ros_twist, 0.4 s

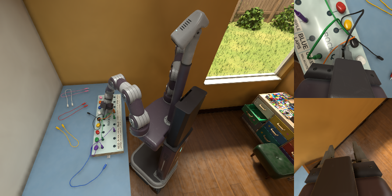R 234 -517 259, 26 -48 -84, -95 -28 -13, 60. L 426 218 65, -19 55 -81, 94 34 1, 11. Base. Camera -296 585 1043, 44 -56 -70, -76 -65 5

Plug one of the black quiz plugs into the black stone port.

right_twist: {linear: {x: 0.002, y: 0.000, z: 0.000}, angular: {x: 0.00, y: 0.00, z: 0.00}}
right_gripper: {position: 0.060}
left_twist: {linear: {x: 0.002, y: 0.001, z: 0.006}, angular: {x: 0.00, y: 0.00, z: 0.00}}
left_gripper: {position: 0.000}
cmd_vel: {linear: {x: 0.000, y: 0.000}, angular: {z: 0.000}}
